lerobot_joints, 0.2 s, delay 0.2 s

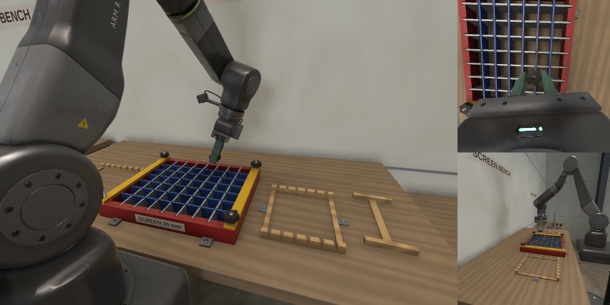R joints 9 37 92 23 60 -121, 485 -53 107, -5 35 -93, 99 14 0, 31. Torso joints 495. Base. Camera -61 -279 345, 88 30 -36, 31 -95 -2
{"j1.pos": 9.2, "j2.pos": 36.5, "j3.pos": 92.2, "j4.pos": 23.2, "j5.pos": 59.6, "j6.pos": -120.5, "grip.pos": 29, "t1.pos": 495.1, "forward.pos": 0.0, "left.pos": 0.0, "turn_left.pos": 0.0}

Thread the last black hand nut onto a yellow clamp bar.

{"j1.pos": -7.8, "j2.pos": 32.1, "j3.pos": 102.0, "j4.pos": 18.2, "j5.pos": 61.3, "j6.pos": -142.0, "grip.pos": 20, "t1.pos": 495.1, "forward.pos": 0.0, "left.pos": -0.1, "turn_left.pos": 0.0}
